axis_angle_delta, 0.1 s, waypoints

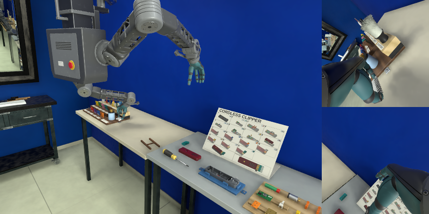R 392 -509 1341, 0 0 -100, 100 0 0, 96, tips 15 -12 123, 21 106 124, 4 106 125, -13 107 122. L 454 187 932, -28 6 -96, -22 -98 0, 28, tips 15 -18 125, 15 -76 125, 6 -45 63, -10 -42 56. Base. Camera -643 -1016 1534, 78 55 -30, 59 -81 3

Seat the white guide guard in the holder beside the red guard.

right position: 0.0 0.0 0.0; rotation: -0.72 0.68 -0.13 0.1; thumb: 0.0 0.0 0.0
left position: 0.1 3.9 3.9; rotation: -0.26 -0.96 0.09 5.7; gripper: 1.3; thumb: 0.1 -1.0 -0.1; index: 0.1 1.0 -0.2; middle: 0.0 0.0 0.0; ring: 0.0 -0.2 -0.1
base: 0.0 0.0 0.0
